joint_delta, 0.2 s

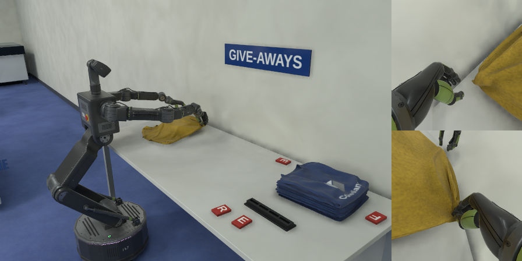R joints 81 27 -87 51 99 -36 -41, 725 -166 62, 33 -3 -94, 61 77 19, 0, tips 14 55 118, 21 55 125, 2 56 126, -12 50 121, -28 51 110. L joints 82 23 -91 44 82 -26 9, 769 179 70, 31 -11 -94, -91 26 -33, 24, tips 15 -27 125, 21 -66 126, 4 -67 126, -13 -67 121, -28 -69 109. Torso joints 345. Base. Camera -569 -2020 828, 52 78 -34, 83 -56 -3

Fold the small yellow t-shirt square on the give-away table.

Rt507525482i498476488m503486493r499500501l500500500 L529496510479545446452502t500501500i500499500m500499500r500499500l500499500 B500500500
